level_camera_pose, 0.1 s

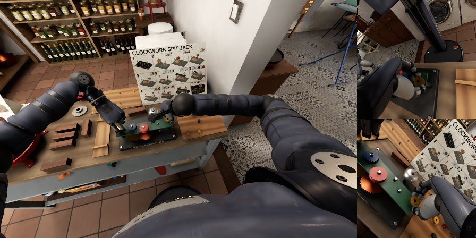R -50 481 340, -1 100 0, -49 -1 87, 18, tips 8 30 123, 24 64 125, 5 63 124, -10 43 56, -22 42 51. L -274 482 289, 1 100 1, -76 0 65, 20, tips 21 -29 124, 23 -66 125, 5 -62 124, -10 -42 56, -22 -42 51. Base. Camera 1402, 0 82 58, 100 0 0
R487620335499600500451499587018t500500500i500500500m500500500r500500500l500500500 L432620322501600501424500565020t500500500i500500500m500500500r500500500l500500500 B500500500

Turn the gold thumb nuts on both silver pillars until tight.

R487620335501600500443500582007t501498500i500502500m501504501r499500501l500499501 L432621322500600500418500557008t498502500i500499500m500497500r499500501l500501501
